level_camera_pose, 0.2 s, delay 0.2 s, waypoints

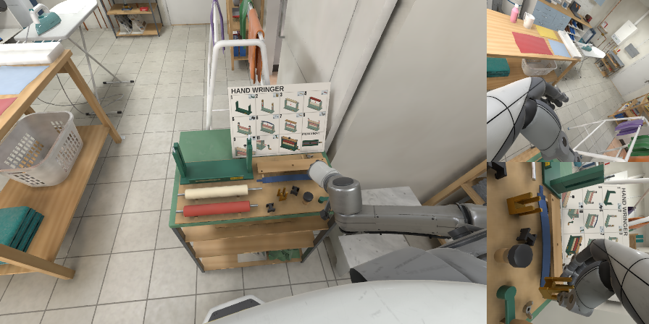R 293 651 441, 53 74 41, -61 0 79, 18, tips 16 34 133, 25 68 136, 7 69 136, -11 62 131. L -386 112 367, 48 39 78, 86 -37 -34, 104, tips 9 10 133, 25 -112 135, 6 -113 135, -11 -113 131. Base. Head -17 52. Camera 755, 0 79 62, 100 0 0
R573663360553574541439500579018t500500500i500500500m500500500r500500500 L404528342548539578586463466104t500500500i500500500m500500500r500500500 B500500500 E500500

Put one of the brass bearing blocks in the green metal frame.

R566652361554574541440500580003t501516495i498487496m499491496 L403528342 B500500501
